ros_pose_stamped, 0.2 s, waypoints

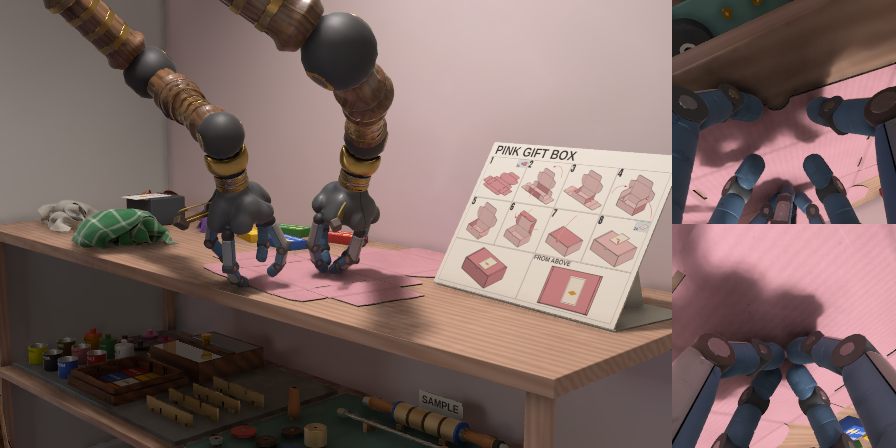R 663 -13 22, 0 41 -91, -1 91 41, 10, tips 0 -13 176, 17 0 179, 0 17 179, -17 0 179. L 490 -3 33, 35 26 -90, -58 82 1, 60, tips 0 40 179, 40 2 179, 0 -39 179, -39 0 179. Base. Camera -323 -1514 373, 55 82 -15, 83 -55 0
right_pose: {position: {x: 0.6630, y: -0.0130, z: 0.0221}, orientation: {x: -0.006, y: 0.978, z: 0.208, w: 0.000}}
right_gripper: {position: 0.0101}
right_thumb: {thumb_x: 0.0000, thumb_y: -0.0131, thumb_z: 0.1762}
right_index: {index_x: 0.0172, index_y: -0.0002, index_z: 0.1791}
right_middle: {middle_x: 0.0000, middle_y: 0.0166, middle_z: 0.1786}
right_ring: {ring_x: -0.0166, ring_y: 0.0000, ring_z: 0.1790}
left_pose: {position: {x: 0.4899, y: -0.0034, z: 0.0328}, orientation: {x: -0.295, y: 0.929, z: 0.071, w: 0.210}}
left_gripper: {position: 0.0598}
left_thumb: {thumb_x: 0.0000, thumb_y: 0.0400, thumb_z: 0.1790}
left_index: {index_x: 0.0403, index_y: 0.0024, index_z: 0.1785}
left_middle: {middle_x: 0.0000, middle_y: -0.0394, middle_z: 0.1789}
left_ring: {ring_x: -0.0394, ring_y: 0.0000, ring_z: 0.1789}
base: {forward: 0.0000, left: 0.0000, turn_left: 0.000}

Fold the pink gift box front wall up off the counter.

right_pose: {position: {x: 0.6618, y: -0.0114, z: 0.0045}, orientation: {x: -0.007, y: 0.978, z: 0.208, w: -0.001}}
right_gripper: {position: 0.0473}
right_thumb: {thumb_x: 0.0000, thumb_y: -0.0507, thumb_z: 0.1898}
right_index: {index_x: 0.0179, index_y: -0.0022, index_z: 0.1798}
right_middle: {middle_x: 0.0000, middle_y: 0.0166, middle_z: 0.1795}
right_ring: {ring_x: -0.0175, ring_y: 0.0001, ring_z: 0.1796}
left_pose: {position: {x: 0.4953, y: -0.0025, z: 0.0325}, orientation: {x: -0.296, y: 0.926, z: 0.067, w: 0.224}}
left_gripper: {position: 0.0601}
left_thumb: {thumb_x: 0.0000, thumb_y: 0.0399, thumb_z: 0.1790}
left_index: {index_x: 0.0411, index_y: -0.0026, index_z: 0.1795}
left_middle: {middle_x: 0.0000, middle_y: -0.0399, middle_z: 0.1792}
left_ring: {ring_x: -0.0399, ring_y: 0.0000, ring_z: 0.1792}
base: {forward: 0.0001, left: 0.0000, turn_left: 0.000}
